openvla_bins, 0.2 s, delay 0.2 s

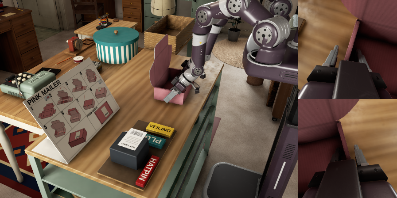R 187 -140 1635, -47 42 78, 47 -62 62, 44. L 100 -8 1441, -62 65 45, 23 -40 89, 55. Base. Camera 1689, 0 -83 -56

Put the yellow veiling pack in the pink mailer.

128 103 110 111 122 119 120 129 103 111 138 144 121 188 128 128 128
